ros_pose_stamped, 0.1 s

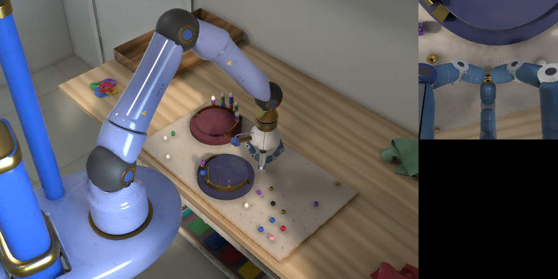R 509 23 46, 1 1 -100, 66 75 1, 8, tips 0 -12 132, 10 5 132, -10 6 132. Base. Camera -158 -833 1141, 36 64 -68, 86 -50 -1
pose: {position: {x: 0.5085, y: 0.0226, z: 0.0458}, orientation: {x: 0.354, y: 0.935, z: 0.006, w: 0.004}}
gripper: {position: 0.0079}
thumb: {thumb_x: 0.0000, thumb_y: -0.0123, thumb_z: 0.1317}
index: {index_x: 0.0102, index_y: 0.0055, index_z: 0.1318}
middle: {middle_x: -0.0104, middle_y: 0.0057, middle_z: 0.1318}
base: {forward: 0.0000, left: 0.0000, turn_left: 0.000}

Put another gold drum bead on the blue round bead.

pose: {position: {x: 0.4628, y: 0.0364, z: 0.0675}, orientation: {x: 0.350, y: 0.937, z: 0.004, w: 0.000}}
gripper: {position: 0.0000}
thumb: {thumb_x: 0.0000, thumb_y: -0.0083, thumb_z: 0.1293}
index: {index_x: 0.0041, index_y: 0.0020, index_z: 0.1276}
middle: {middle_x: -0.0041, middle_y: 0.0023, middle_z: 0.1276}
